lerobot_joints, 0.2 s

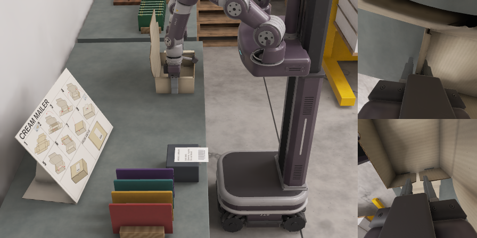R joints -5 27 28 102 -1 23 -82, 421 -159 81, 1 -1 -100, 100 -4 1, 31. L joints -20 53 2 107 -25 22 42, 430 89 26, 1 16 -99, -3 -99 -16, 23. Torso joints 712. Base. Camera 358 1808 1103, 3 -81 -58, -100 -1 -3
{"right_j1.pos": -4.8, "right_j2.pos": 27.4, "right_j3.pos": 27.6, "right_j4.pos": 101.8, "right_j5.pos": -0.9, "right_j6.pos": 22.9, "right_j7.pos": -82.0, "right_grip.pos": 33, "left_j1.pos": -20.4, "left_j2.pos": 52.8, "left_j3.pos": 2.3, "left_j4.pos": 107.4, "left_j5.pos": -25.0, "left_j6.pos": 22.0, "left_j7.pos": 42.3, "left_grip.pos": 25, "t1.pos": 712.2, "forward.pos": 0.0, "left.pos": 0.0, "turn_left.pos": 0.0}

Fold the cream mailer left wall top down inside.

{"right_j1.pos": -4.6, "right_j2.pos": 28.6, "right_j3.pos": 28.0, "right_j4.pos": 101.2, "right_j5.pos": -0.4, "right_j6.pos": 22.4, "right_j7.pos": -82.7, "right_grip.pos": 37, "left_j1.pos": -21.4, "left_j2.pos": 53.9, "left_j3.pos": 2.4, "left_j4.pos": 105.7, "left_j5.pos": -28.2, "left_j6.pos": 24.7, "left_j7.pos": 46.1, "left_grip.pos": 31, "t1.pos": 711.4, "forward.pos": 0.0, "left.pos": -0.1, "turn_left.pos": 0.0}
